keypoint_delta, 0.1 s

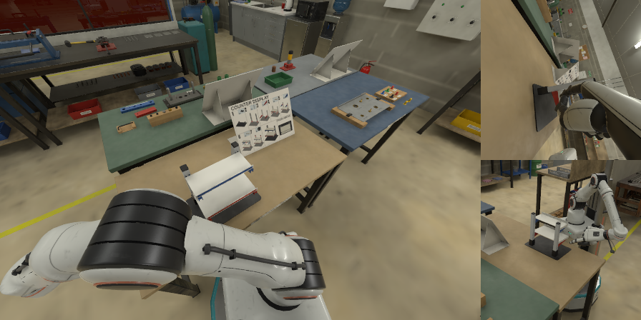R -269 626 198, 67 74 4, 23 -26 94, 0, tips 46 111 134, 40 156 172, 7 57 91, -14 53 84, -31 53 77. Base. Head -11 49. Camera 756, 0 76 65, 100 0 0

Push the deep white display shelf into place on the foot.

R493498492500499500500499500t500500500i500500500m500500500r500500500l501500500 B500500500
